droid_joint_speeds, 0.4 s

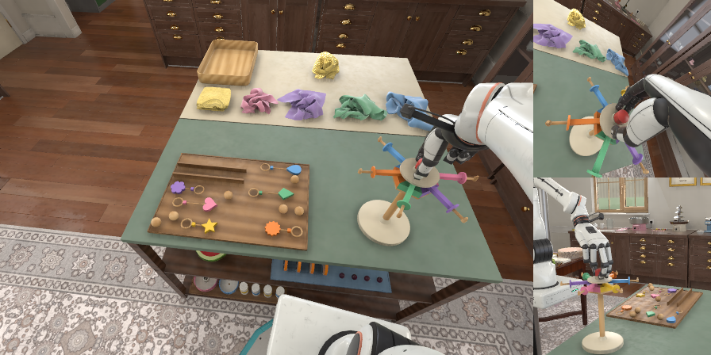R joints 13 -14 127 -18 36 5, 529 -102 1084, 0 1 -100, 93 -36 0, 38, tips 22 37 176, 34 96 178, 8 96 178, -14 57 94, -30 55 85. Torso joints 523. Base. Camera 13 175 1588, 60 15 -79, 25 -97 0

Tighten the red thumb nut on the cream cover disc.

[0.27, 0.08, -0.07, 1.10, 0.13, -1.84, 0.72, 0.000, 0.000, 0.000, 0.000, 0.000, 0.000, 0.000, 0.000, 0.000, 0.000, 0.000, 0.000, 0.000, 0.000, 0.000, 0.000, 0.000, 0.000, 0.000]
